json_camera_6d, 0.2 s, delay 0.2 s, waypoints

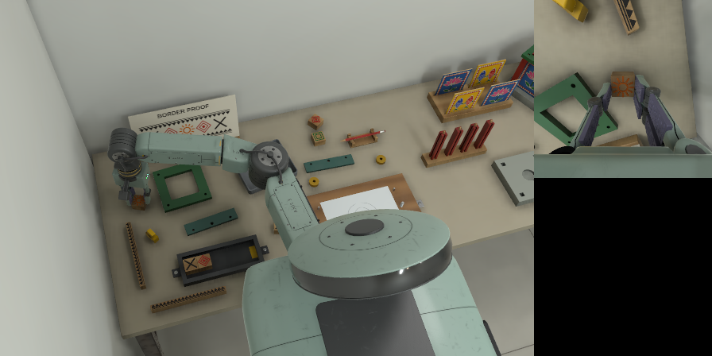R -362 54 1639, -3 54 84, -99 -13 5, 35. Base. Camera 1446, 2 -54 -84
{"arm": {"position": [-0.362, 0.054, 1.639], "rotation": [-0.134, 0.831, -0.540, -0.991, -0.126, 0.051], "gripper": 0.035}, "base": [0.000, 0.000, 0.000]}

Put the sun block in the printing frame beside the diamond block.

{"arm": {"position": [-0.358, 0.034, 1.605], "rotation": [-0.132, 0.832, -0.538, -0.991, -0.126, 0.048], "gripper": 0.001}, "base": [-0.001, 0.000, 0.000]}
